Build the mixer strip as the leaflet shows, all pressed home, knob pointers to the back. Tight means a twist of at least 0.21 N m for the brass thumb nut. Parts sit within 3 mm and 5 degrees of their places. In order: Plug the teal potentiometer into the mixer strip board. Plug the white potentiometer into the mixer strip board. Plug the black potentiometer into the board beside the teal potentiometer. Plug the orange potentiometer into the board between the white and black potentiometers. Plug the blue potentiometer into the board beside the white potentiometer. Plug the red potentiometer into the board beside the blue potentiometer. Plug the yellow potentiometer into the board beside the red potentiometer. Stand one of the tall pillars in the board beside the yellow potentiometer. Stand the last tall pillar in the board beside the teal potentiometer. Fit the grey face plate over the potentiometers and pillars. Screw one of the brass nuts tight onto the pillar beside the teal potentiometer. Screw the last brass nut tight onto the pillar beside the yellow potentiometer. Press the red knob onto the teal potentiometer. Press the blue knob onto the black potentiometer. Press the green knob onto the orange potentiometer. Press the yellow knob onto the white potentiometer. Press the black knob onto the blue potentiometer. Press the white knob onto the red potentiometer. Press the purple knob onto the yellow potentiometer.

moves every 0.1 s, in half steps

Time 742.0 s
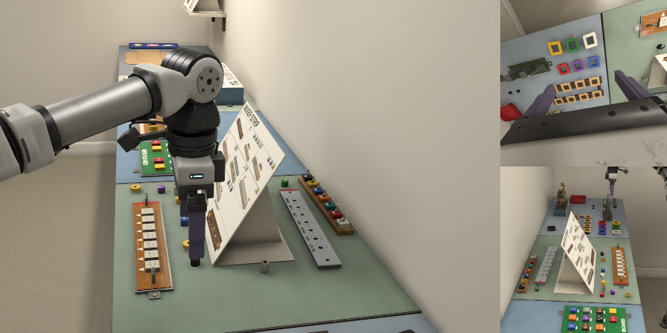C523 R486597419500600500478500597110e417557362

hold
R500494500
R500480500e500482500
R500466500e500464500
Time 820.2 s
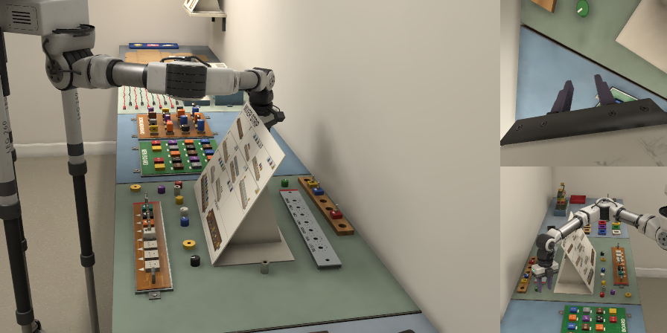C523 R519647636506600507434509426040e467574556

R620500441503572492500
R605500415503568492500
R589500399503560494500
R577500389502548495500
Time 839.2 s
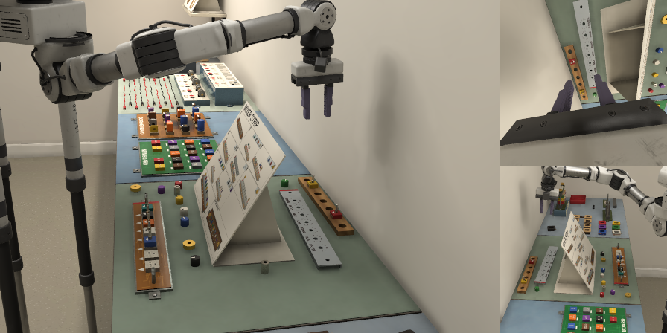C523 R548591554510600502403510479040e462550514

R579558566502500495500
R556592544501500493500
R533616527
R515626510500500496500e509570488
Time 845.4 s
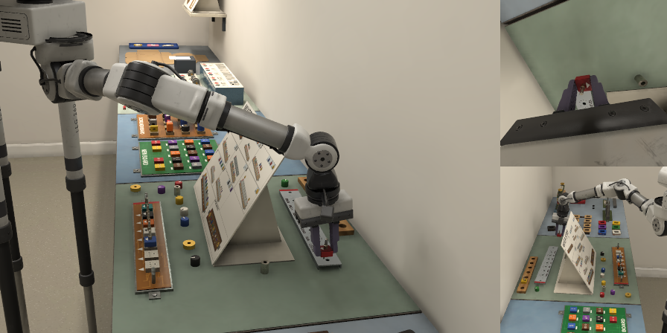C523 R547648492515599503403516479027e451564498

R380498456
R374500471
R372500479e386468451
R372500483e383478457
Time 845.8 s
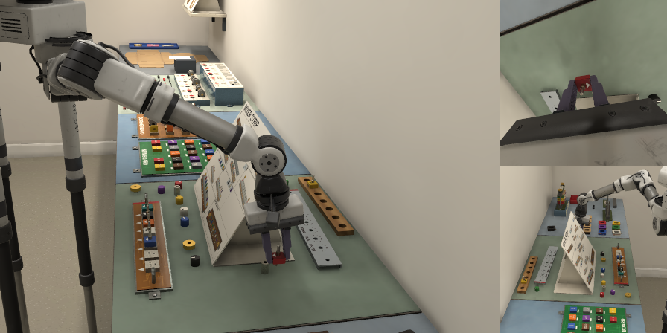C523 R521648484515599503403516479027e428555486

R373498492e378486464
R373498506e377496472
R376500523e378498480
R379500537e380506488
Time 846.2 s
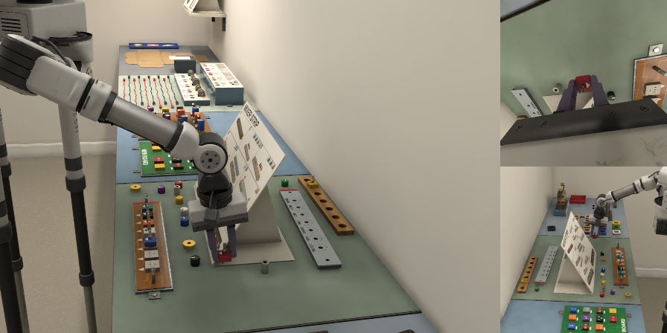C523 R493648484515599503403516479027e401552480

R384498550e387500498
R388498562e393510504
R392498566500498500500e398500513
R399502565e404508516
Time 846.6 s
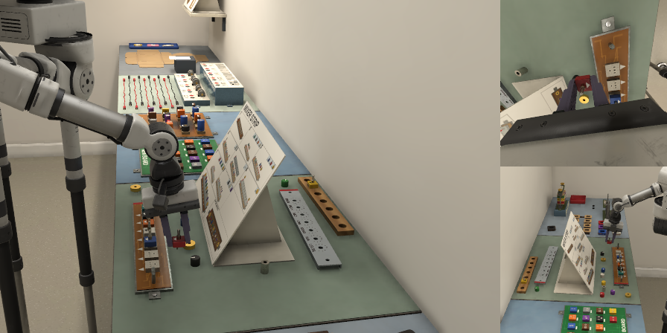C523 R468648496515599502404516479027e377553481

R417512552e420526512
R440524540503500501500e445530507
R467530523
R489530508
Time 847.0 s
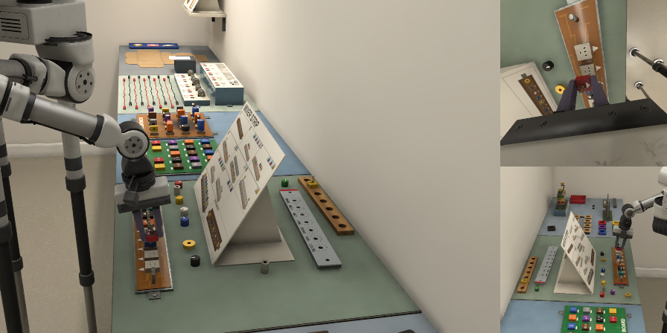C523 R454652505515599503404516478027e365557483

R496520502
hold
hold
hold
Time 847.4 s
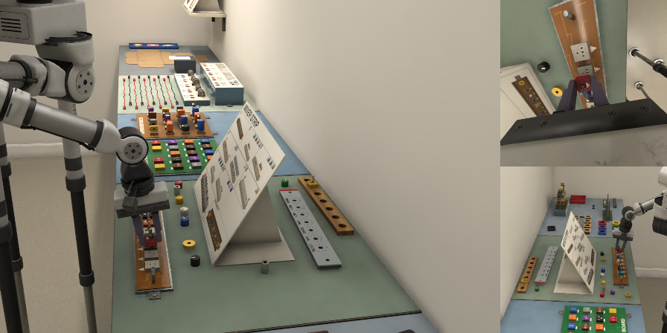C523 R454654505515599503404515478027e365559482

R502508492
R500518484
R500518488
R500512496
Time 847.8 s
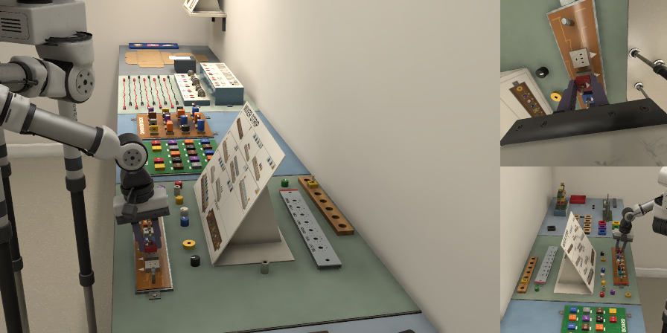C523 R454657503515599503404515478027e365560482

R500510500
R500508500
R500506500
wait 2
R500500500
R500496500
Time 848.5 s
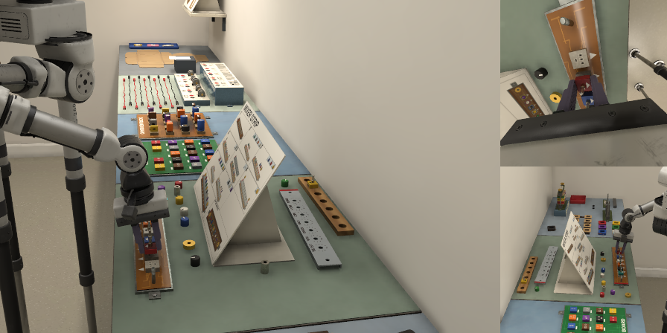C523 R454658503515599503404515478027e365561481

R501494502499498503500
R499494503498498505500
R501502502
R501508502
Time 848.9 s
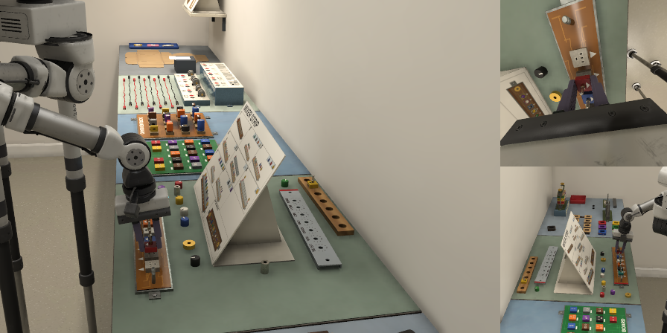C523 R454658503513599503403513478027e367560481

R500510500
R500510500
hold
hold
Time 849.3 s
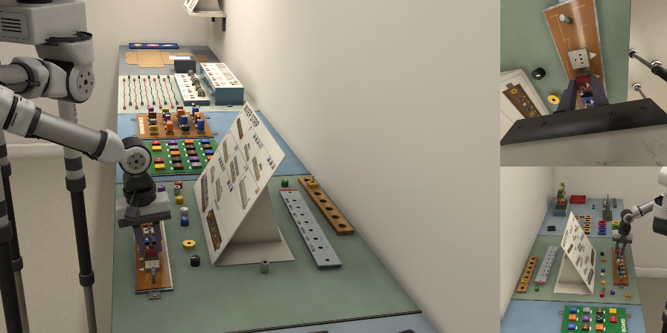C523 R454660503513599503403513478026e368562481

hold
R500508500
R500516500
R500520500
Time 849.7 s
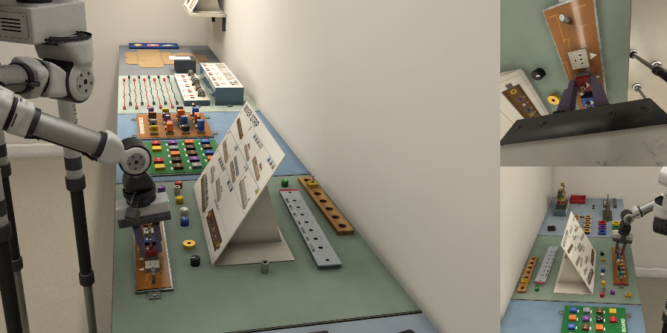C523 R454660503513599502403513477026e368562480

R500526500
R500526500
R500524500
R500516500
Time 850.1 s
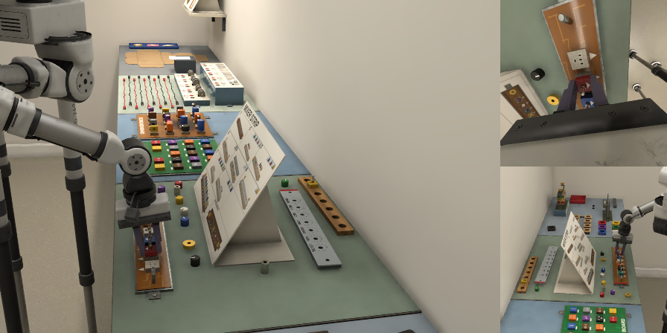C523 R454660503513599502403513477026e368562480

R500508500
hold
R500508500
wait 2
R500502500
R500500500500500500510
R500500500500500500507
hold
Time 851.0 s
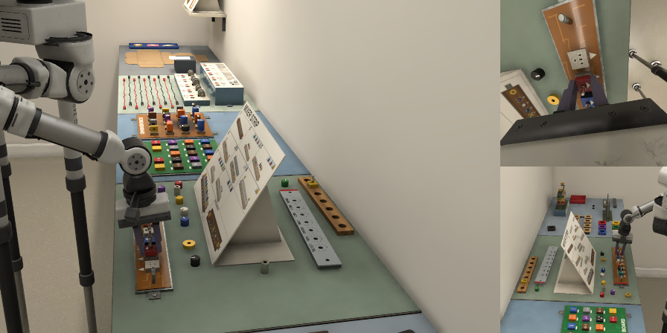C523 R454660503512599503403513478028e368562480

hold
R500498500499500503500
R500486500496500514500
R499474503495500523500
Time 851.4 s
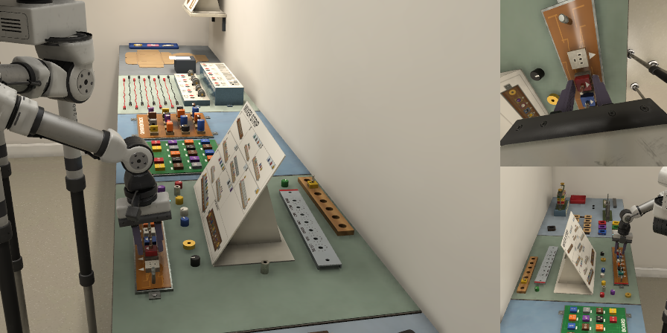C523 R454659503508600501403508478033e371560480

R499480503496500518500
hold
R500500500
R500500500501500502479
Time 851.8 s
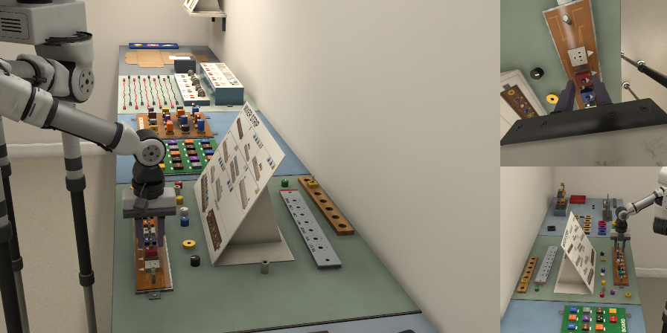C523 R454656504500600500403500478033e376557480

hold
R500500500500500500500
hold
hold
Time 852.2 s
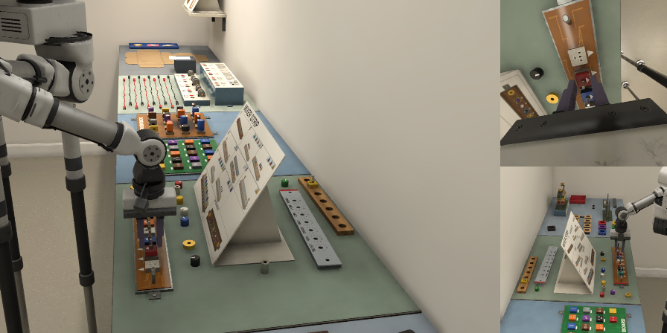C523 R454656504500600500403500478020e376557480

hold
hold
hold
R501504502
R501508502
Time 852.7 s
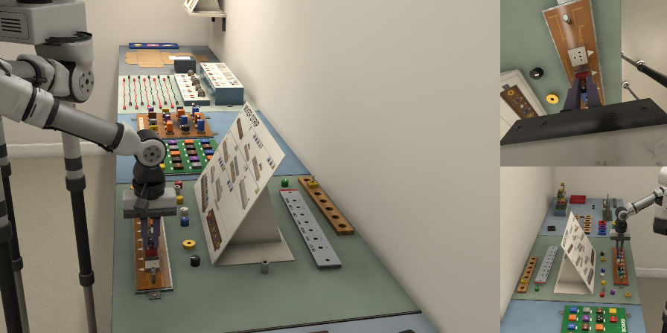C523 R454657504500600500403500478012e377557479

R500510500
R500512500
R500512500
R500514500
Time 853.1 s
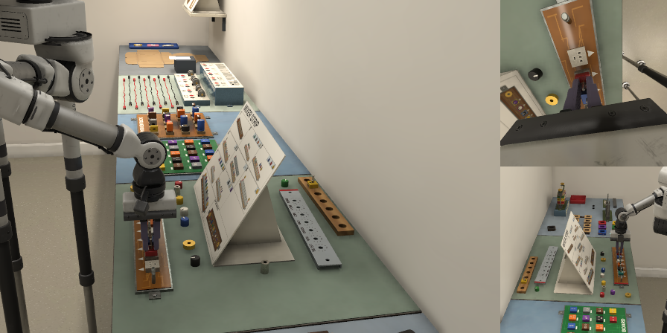C523 R454658504500600500403500477012e377558479

R500520500
R500524500
R500528500
R500532500
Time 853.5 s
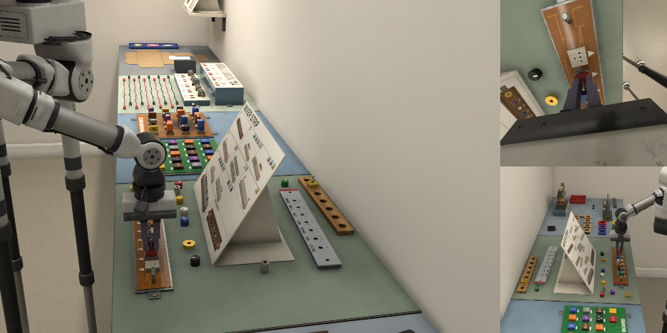C523 R454658504500600499403500477012e377558479

R500536500
R502502499
hold
hold
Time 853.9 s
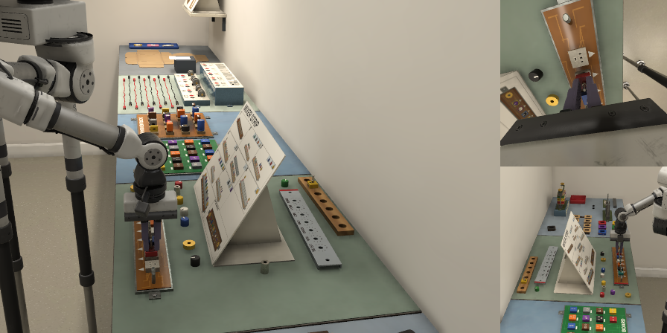C523 R454658504500600500403500478012e377558479

hold
hold
hold
R496520502
R497532504
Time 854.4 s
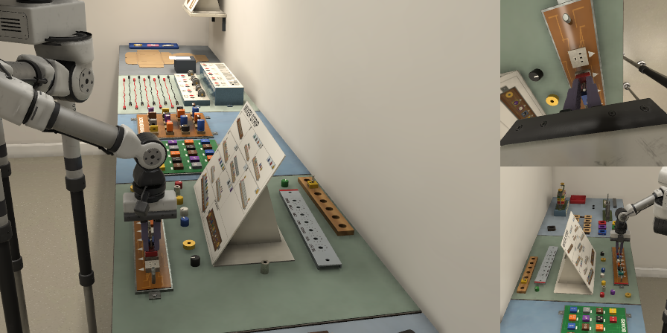C523 R454658504501600499403500478012e377558479

R496528502
R496518502
R496506502
R496498502
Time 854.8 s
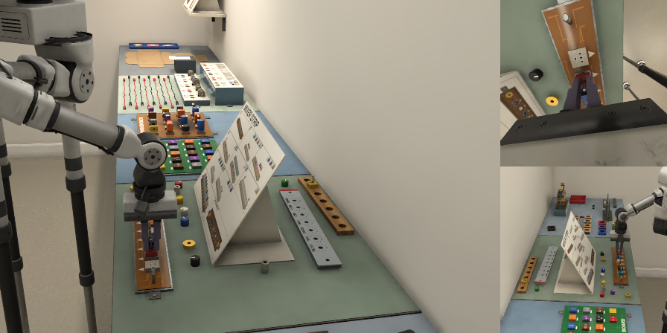C523 R454658504500600500403500478012e377558479

R497496504
hold
R500498500
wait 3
R502498499500500500521
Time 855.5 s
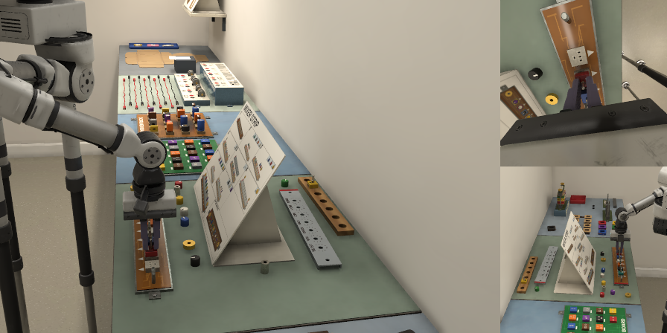C523 R454657504500600500403500478012e377557479

hold
hold
R500502500
R500510500
